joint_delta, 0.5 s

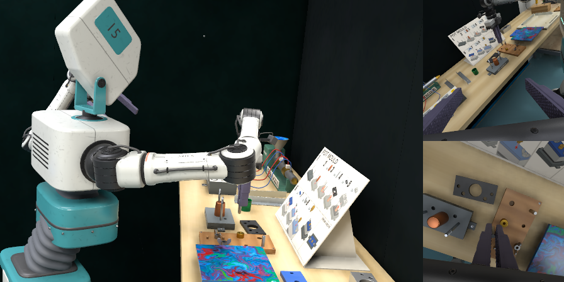R joints 99 39 -82 89 -83 104 68, 494 -205 1020, -1 0 -100, -27 -96 0, 8. L joints -4 68 62 112 -48 100 -40, 314 341 1199, 42 -77 -48, -91 -35 -22, 128. Torso joints 340. Base. Camera -412 -1364 1493, 54 82 -19, 84 -54 8

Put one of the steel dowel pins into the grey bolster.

R516292496312491495521492 B500500500
